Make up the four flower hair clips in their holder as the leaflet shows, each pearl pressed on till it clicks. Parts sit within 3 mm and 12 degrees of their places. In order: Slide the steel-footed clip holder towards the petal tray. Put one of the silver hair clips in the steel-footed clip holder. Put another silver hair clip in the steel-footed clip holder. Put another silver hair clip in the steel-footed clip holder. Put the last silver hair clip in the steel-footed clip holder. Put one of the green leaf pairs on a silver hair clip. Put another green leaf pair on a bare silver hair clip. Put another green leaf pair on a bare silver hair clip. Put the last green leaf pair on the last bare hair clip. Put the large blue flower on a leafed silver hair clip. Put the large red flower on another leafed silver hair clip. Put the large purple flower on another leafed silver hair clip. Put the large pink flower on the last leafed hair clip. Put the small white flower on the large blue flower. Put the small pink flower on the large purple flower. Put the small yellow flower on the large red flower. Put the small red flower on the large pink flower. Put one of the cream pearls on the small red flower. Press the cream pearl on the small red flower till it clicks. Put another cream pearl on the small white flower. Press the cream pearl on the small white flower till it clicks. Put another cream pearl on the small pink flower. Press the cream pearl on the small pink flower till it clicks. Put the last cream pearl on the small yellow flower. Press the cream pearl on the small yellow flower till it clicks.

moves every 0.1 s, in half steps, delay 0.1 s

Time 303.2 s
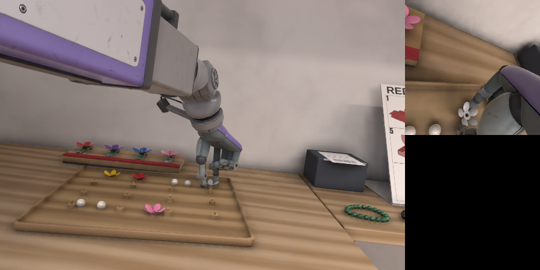C509 R509550416496600496560506579012t515526622i515570623m506535584r492531576l482532568e489495371

hold
Rt500502500i501498500l501500501
R500494500t500503499i501497500
R500488500t500504499
R500484498
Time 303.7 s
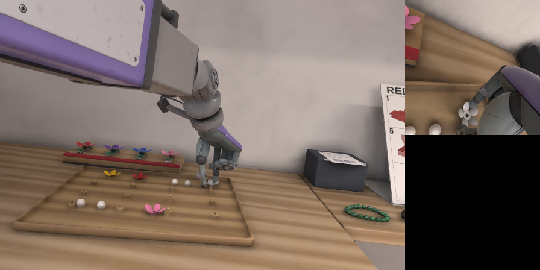C509 R509550416496600496560506579011t515526622i515569623m506535583r492531575l482532568e489495371

R500478498
R500468498m500500499
R493454505500498500500
R478444516500492500500l501500500
R457448534500484500500
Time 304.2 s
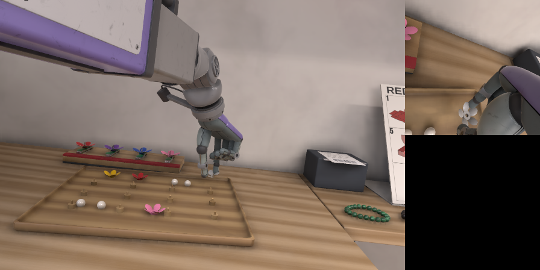C509 R509543417496600496560506580011t515526622i515569623m506535583r492531575l482532568e489489371

R433460550500476500500
R418478565500468500500
R411490568500466500500
R409498570500466500500
R407498570500466502500
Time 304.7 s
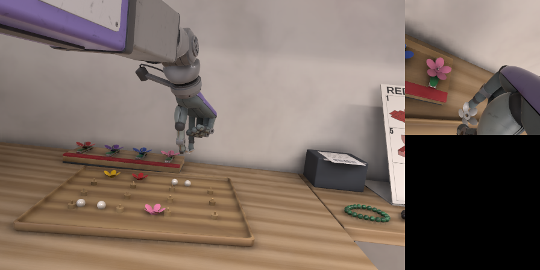C509 R493535430498600495542506590011t515526622i515569623m506535583r492531575l483532567e479483381

R409500570502466502500
R416500564502468502500
R429504554502472502500
R444506543502478502500
R459510530502484500500
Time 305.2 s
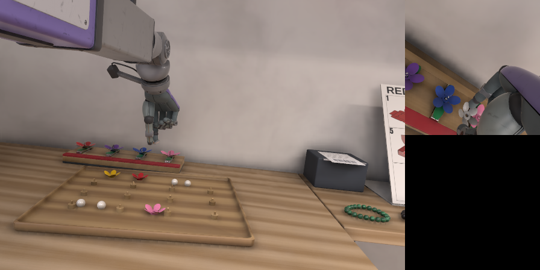C509 R471536446500600494516506599011t515526622i516569623m506535583r492531575l483532567e467483396

R474512518500490500500
R487510509
hold
R500498498502500502500
hold
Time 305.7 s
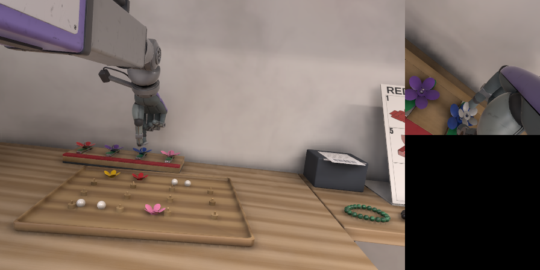C509 R465538451500600494508506599011t515526622i516569623m506535583r492531575l483532567e464485401

hold
hold
hold
R502500498500504500500
R502502498500506500500
R502506498
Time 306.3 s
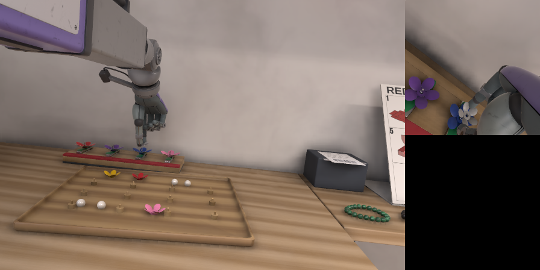C509 R465539451499600494510506599011t515526622i516569623m506535583r492531575l483532567e464485401

R500508498
R500506498
R500504498
hold
R502502498t501502500i500498500
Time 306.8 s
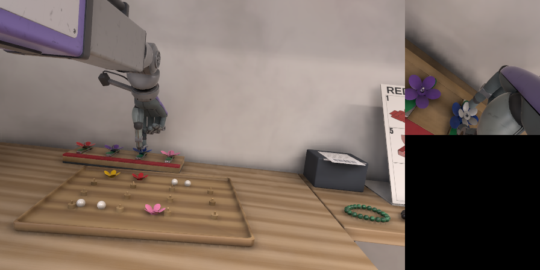C509 R465540451499600494511506599011t515526622i516569623m506535583r492531575l483532567e464487401

Rt500501500i500499500
Rt500499500i501500500l500500501
Ri500501500l500500499
Rt500499500l501500500
Rt500499500i500501500l501500500
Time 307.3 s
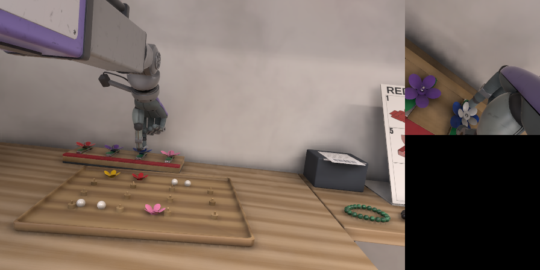C509 R465541451499600494511506599012t515525622i516570623m506535582r492531575l482532567e464488401

Rt500497500i500503500
Rt500494500i500506500m500500501r500500501l500500501
Rm500501503r500500502l500501502
Rl500501502
Ri499500500m500501503r499500502l500501502
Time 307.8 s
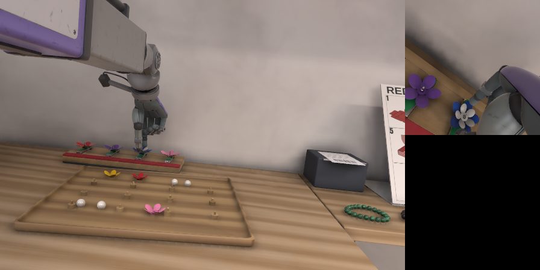C509 R465541451499600494511506599021t515520622i516576623m507535584r492531576l482532568e464488401

Rl500500502
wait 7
R500488498
R501480494
R506474480500498502500
R513472463502492504500
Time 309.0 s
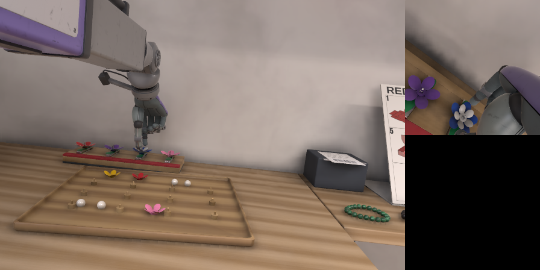C509 R465540451499600494511506599022t515519622i515576623m507536587r491531578l482532570e464486401

R524476440501486506500
R531484421501482510500
R535494407499480512500
R540498397499476514500
R540500393499476514500
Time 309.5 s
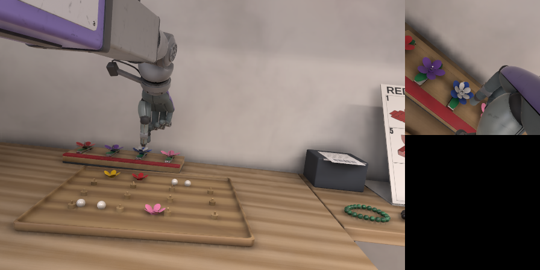C509 R469535439495600495501505600022t515519622i515576623m507536587r491531578l482532570e473483386

R540498393499476514500
R540498393497476514500
R540498395495474514500
R537500403495476514500
R534500413495478512500
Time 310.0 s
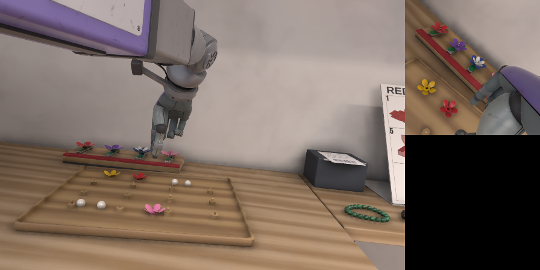C509 R479535410484598491477505597022t515519622i515576623m507536587r491531578l482532570e488484365

R527500428495484510500
R521498444495486508500
R516498461497490506500
R510498475498494504500
R505500486
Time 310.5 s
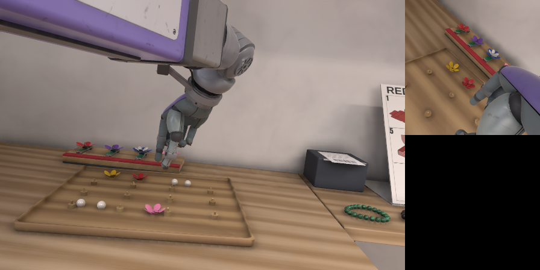C509 R485535394478597487464505593022t515519622i515576623m507536587r491531578l482532570e498485353

hold
hold
hold
hold
B493498500
B479496500
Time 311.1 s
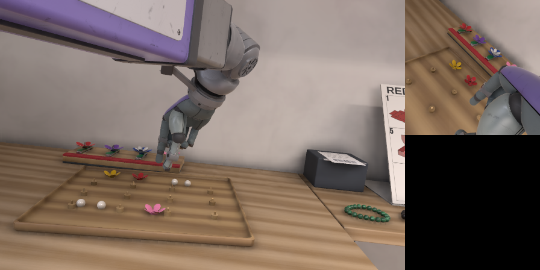C509 R486535392478596486463505593022t515519622i515576623m507536587r491531578l482532570e499485353

B465493500
B459492500
B464492501
B479495501
hold
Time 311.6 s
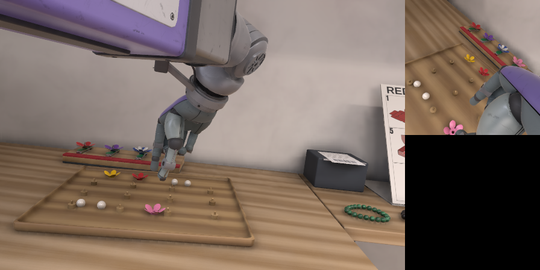C509 R486535375478597486463505593022t515519622i515576623m507536587r491531578l482532570e499485336

hold
hold
hold
hold
hold
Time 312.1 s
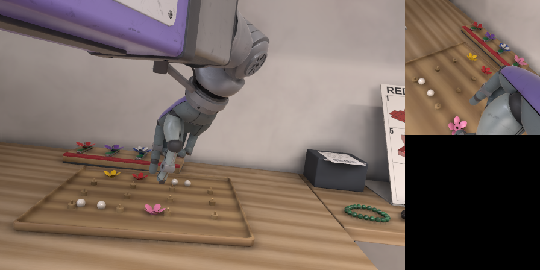C509 R486535374478596485463505593022t515519622i515576623m507536587r491531578l482532570e499485335

hold
hold
R498514498505500486500
R496530498511500473500
R494548495513500465500
R494556495513500467500
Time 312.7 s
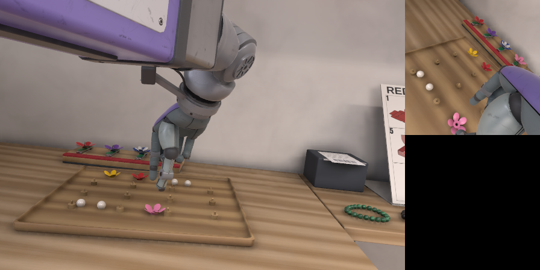C509 R486539374489599490463506593022t515519622i515576623m507536587r491531578l482532570e495486333

R496550498510500477500
R498536498
R500522498
R502512498
R502506500
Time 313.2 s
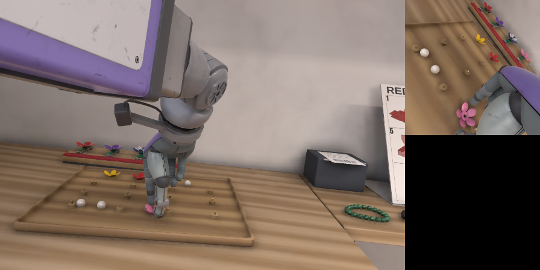C509 R485549374502600495464505593022t515519622i515576623m507536587r491531578l482532570e488494329

R500504500
hold
hold
Rt500502500i500492500
Rt500505500
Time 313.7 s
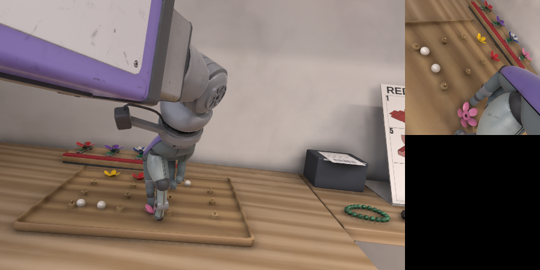C509 R485550374502600495464505593022t515519622i515576623m507536587r491531578l482532570e488495329

Rt500505500
Rt500505500
Rt500504500
Rt500501499i501496499m500500499r500500498l501500500
Rm500499498r500500497l501500499
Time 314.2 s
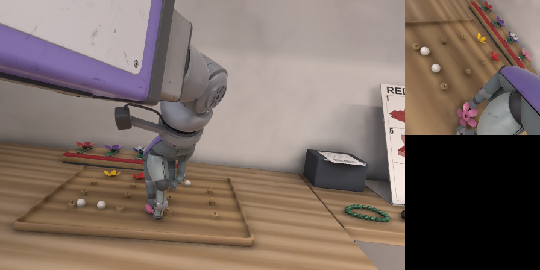C509 R485550374502600495464505593013t515524622i515569623m507536587r491531578l482532570e488495329

Rt500502499i501495499m500499497l501500498
Ri500497500r500499497
hold
Rm500500499
hold
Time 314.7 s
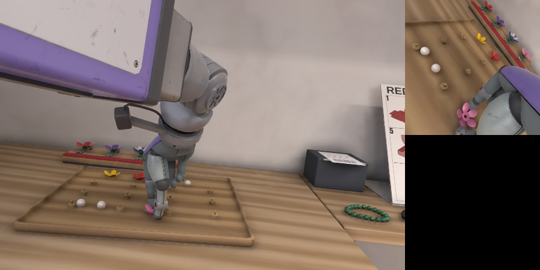C509 R485550374502600495464505593013t515523622i515567623m507535584r491530576l482532568e488495329

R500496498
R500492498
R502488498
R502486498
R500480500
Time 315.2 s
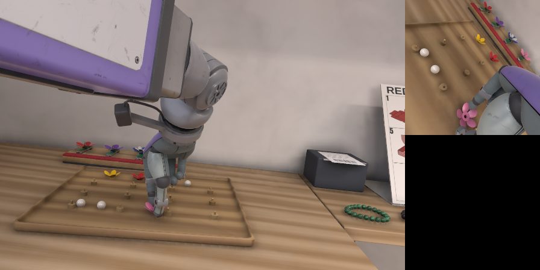C509 R485549374502600495464505593013t515523622i515566623m507535583r491530576l482532567e488494329

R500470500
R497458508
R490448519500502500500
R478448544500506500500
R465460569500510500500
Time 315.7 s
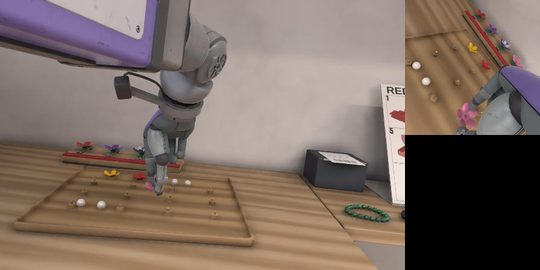C509 R485541376502600495465505593013t515523622i515566623m507535583r491530575l482532567e487487331

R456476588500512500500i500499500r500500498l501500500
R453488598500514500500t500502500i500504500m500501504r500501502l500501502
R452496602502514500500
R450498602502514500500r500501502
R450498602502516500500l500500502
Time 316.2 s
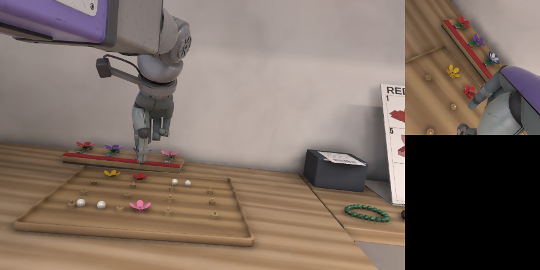C509 R473535400502600494476506597010t515527621i515568623m507536586r491531577l482532569e478482350

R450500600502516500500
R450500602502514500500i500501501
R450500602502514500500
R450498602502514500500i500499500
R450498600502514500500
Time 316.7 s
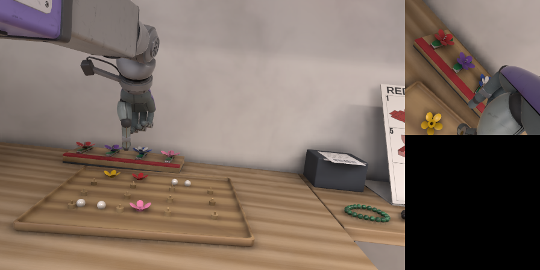C509 R460535425501600494488506599011t515527621i515569623m507536587r491532578l482532570e466483374

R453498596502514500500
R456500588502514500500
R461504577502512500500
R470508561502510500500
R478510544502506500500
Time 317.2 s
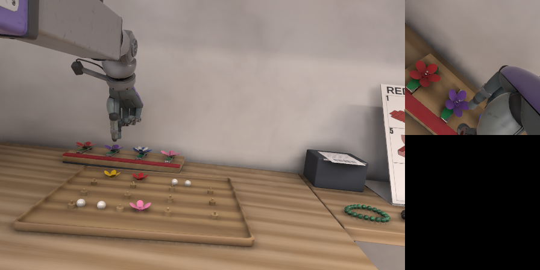C509 R450536446500600494498506600010t515527621i515568623m507536587r491532578l482532570e453483396

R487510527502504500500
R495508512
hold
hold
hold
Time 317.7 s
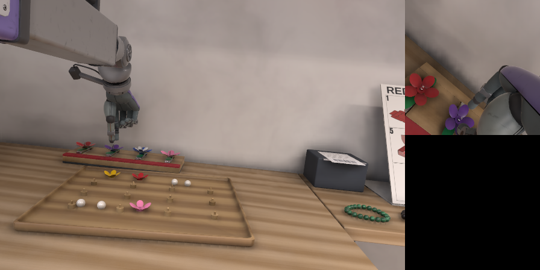C509 R447538453500600494502506600010t515527621i515568623m507536587r491532578l482532570e450485403

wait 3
R502496498
hold
hold
R502498498
hold
R502496496t500495500i500505500
R505490490500498500500t500492500i500508500
R510486479500494500500
R515484465500488500500
R523486448500484500500
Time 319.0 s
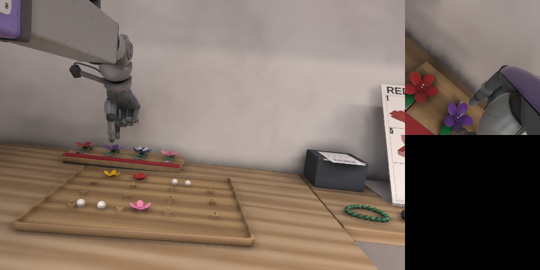C509 R447537452500600494501506600018t515521621i516574623m507536587r491532578l482532570e451484401

R530490433500478500500
R536494417500474500500
R541496405500470502500
R544498398500468502500
R546498396498466500500
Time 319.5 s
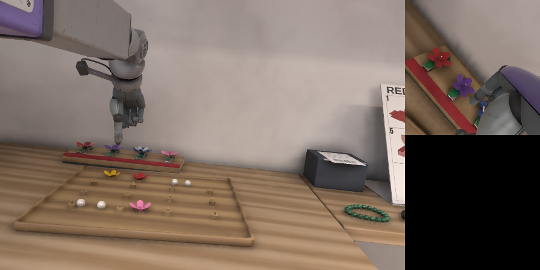C509 R455535434501600495481505598022t515519621i516575623m507536587r491532578l482532570e461483385

R544498396498466500500
R544498398498466500500
R546498394498466502500
R546498396498466502500
R544500396498466500500
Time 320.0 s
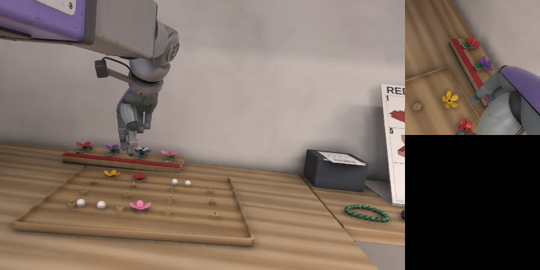C509 R466535409503600496454505588022t515519621i516575623m507536587r491532578l482532570e475483364

R544500396498466500500
R541502401498468500500
R541508409498470500500
R533520425498474500500
R525528444498482500500
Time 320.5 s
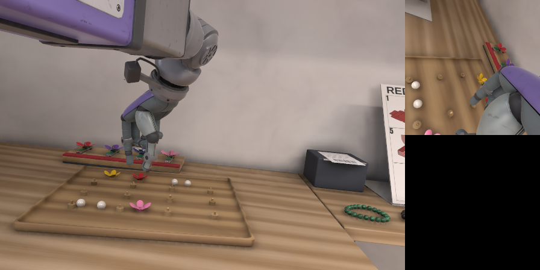C509 R476536385504600497431505572022t515519621i516575623m507536587r491532578l482532570e487483345

R518530463498488502500
R510526481
R505518492498496500500
hold
hold
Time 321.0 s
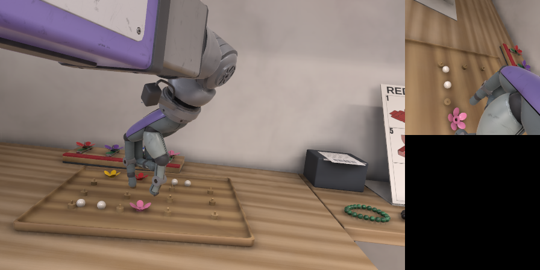C509 R480542376504600497424505565022t515519621i516575623m507536587r491532578l482532570e492489340

hold
R500512498
R498524498
R498530498
R500526498
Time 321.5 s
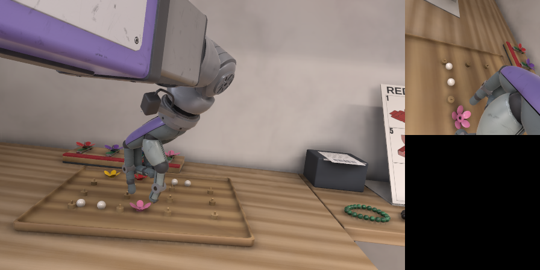C509 R479546376504600496424505565022t515519621i516575623m507536587r491532578l482532570e491491340

R502520498
R502514498
R500508500
hold
hold
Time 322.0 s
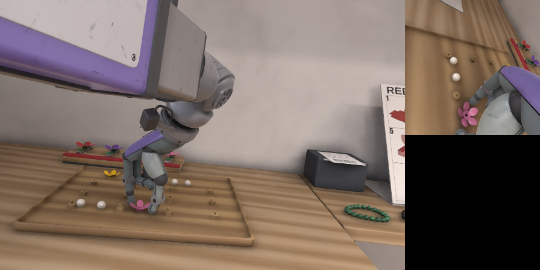C509 R479550376504600496424505565022t515519621i516575623m507536587r491532578l482532570e491495340

R500500498t500501500
Rt500504500i500497500
hold
Rt500504500
Rt500503501i500496500
Rt500503501
Rt500503500i500496500
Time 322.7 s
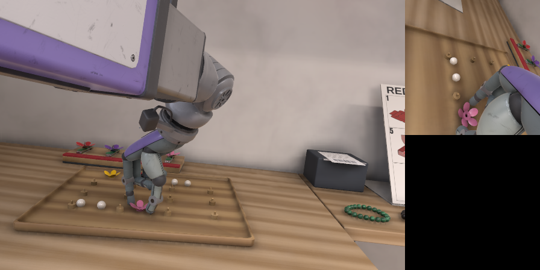C509 R479550376504600497424505565016t515524622i515575623m507536587r491532578l482532570e491495340

Ri500495500
Rt499500500
Rt499502500m500500498r500499498l501500499
Rt500503500i500496500m500499497r500499497l501500498
hold
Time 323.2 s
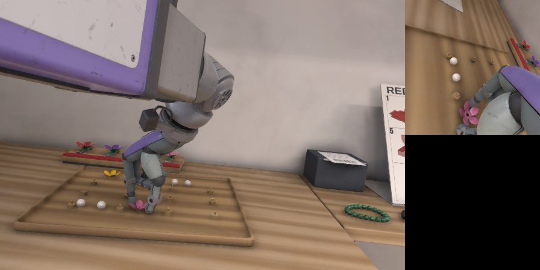C509 R479550376504600497424505565012t515526622i515572623m507536586r491531578l482532570e491495340

Ri500496500m500499498r500499497l501500499
hold
Rr500500499
Rt500499500
Rm500500501
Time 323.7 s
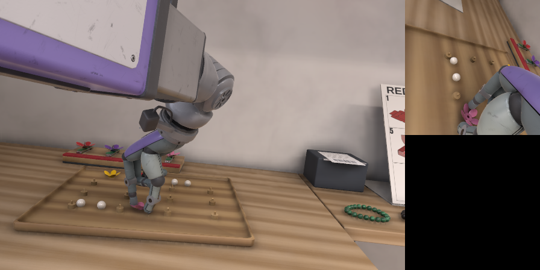C509 R479550376504600496424505565007t515529622i515568623m507535583r492530575l482532568e491495340

Rl500500501
Rt500498500i500499500m500501503r500501503l500501502
Ri500499500
Rt500499500i501500500l500501502
Ri501500500
Rl500500501
Ri500499500
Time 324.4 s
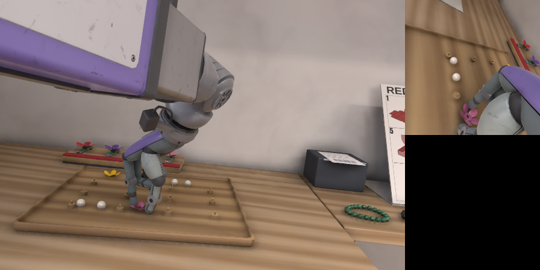C509 R479550376504600496424505565010t515527622i515568623m507536586r492532578l482533570e491495340

Rt500499500i499501500
Rt500495500i499505500
Rt500492500i500509499
R500500500i500510499
Ri500510499
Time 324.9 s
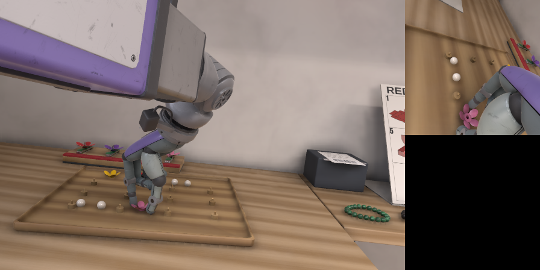C509 R479550376504600496424505565016t515523622i515571623m507536586r492532578l482532570e491495340

hold
hold
R500496498i500502501
R500492498
R500484498i500498501
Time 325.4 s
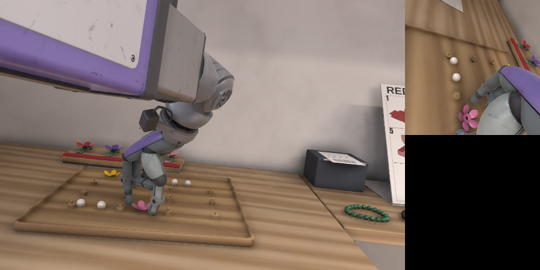C509 R479550376504600496424505565023t515519622i515579622m507536586r492532578l482532570e491495340

R502478500i500496500
R502474500i500496500
R500474498
R500476498
R500482498
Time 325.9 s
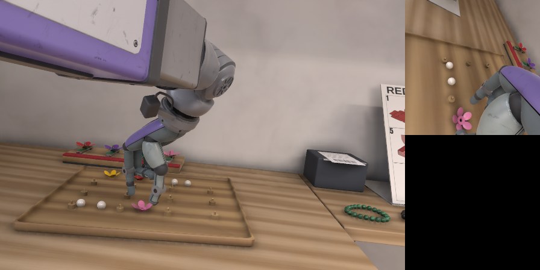C509 R479545376504600496424505565022t515519622i515577623m507536586r492532578l482532570e491491340

R500490500
hold
hold
R502498498
hold
hold
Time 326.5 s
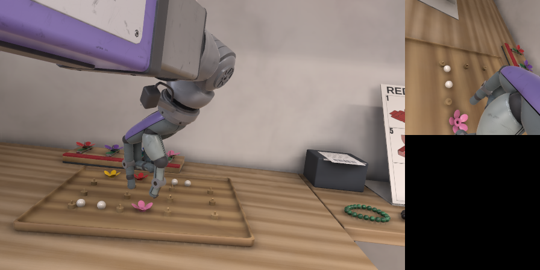C509 R479543376504600496424505565022t515519622i515576623m507536586r492532578l482532570e491489340

R504510498500488500500
R508522497500476500500
R506530499500480500500
R502526498
R500520498500498500500
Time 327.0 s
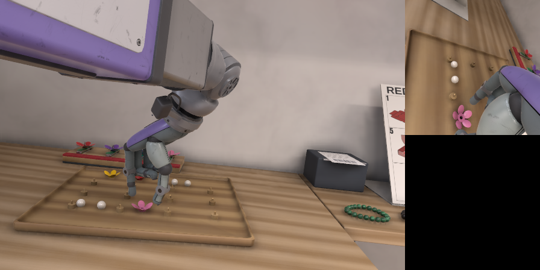C509 R480547376505600497417505556022t515519622i515576623m507536586r492532578l482532570e493492342

R500514498
hold
R500502498
hold
Rt500502500i500497500
R502500500t500503500i500495500
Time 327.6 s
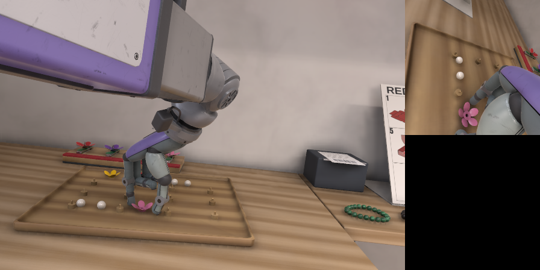C509 R480550376505600497417505555022t515519622i515576623m507536586r492532578l482532570e493495343

Rt500504500
Rt500504500i500494500
Rt500504500i500494500
Rt500504500
Rt500501500i500494500r500500499
Rt500501500m500500498r500499498l501500499
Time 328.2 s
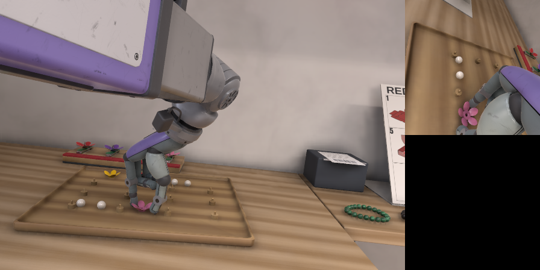C509 R480550376504600497417505555014t515524622i515571623m507536586r492532578l482532570e494495343

Rt500502499i500495499r500499497l501499498
Rm500499497r500499497
Rr500499497
Rl500500499
hold
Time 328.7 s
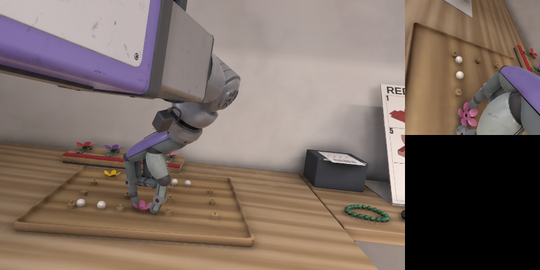C509 R480550376505600497417505555012t515524622i515568623m507535584r492531576l482531568e494495343

R500498498
R500494498
R500490498
R500488498
R500486498
R500478500
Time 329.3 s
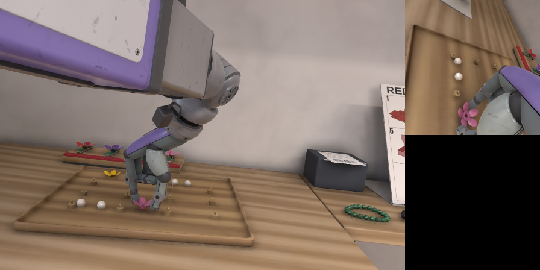C509 R480549376505600497417506555012t515524622i515568623m507535583r492530575l482531567e494494343

R500466502
R495454512500506500500
R487446527500512500500
R477452552500520500500
R467464575500528500500
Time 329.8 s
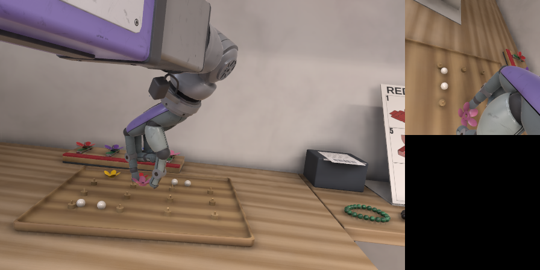C509 R479539380505600497420506560012t515524622i515568623m507535583r492530575l482531567e492487344

R459480591500534500500
R455492596502538500500
R455498598502540500500
R454500600502540500500
R457500598502538500500
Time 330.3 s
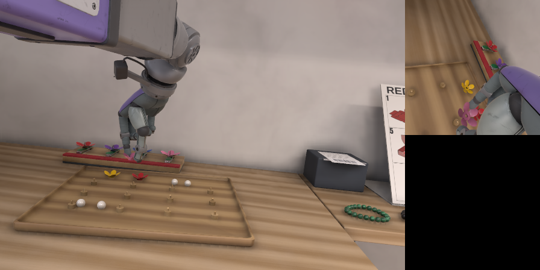C509 R468535403503600494442507581012t515524622i515568623m507535583r492530575l482531567e481483359

R457500598502538500500
R457500598502540500500
R454500600502540498500
R454498600502538498500
R455498598504538498500
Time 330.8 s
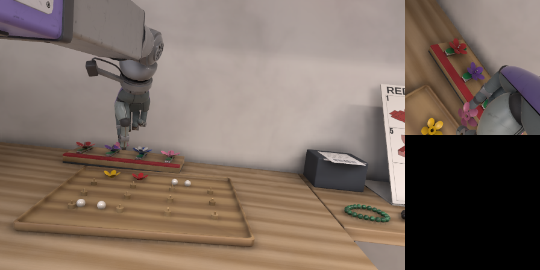C509 R458536425502600493468507594012t515524622i515568623m507535583r492530575l482531567e467483379

R459500591504536500500
R464502581502532500500
R470506567502528500500
R477510552502522498500
R485512533502514498500
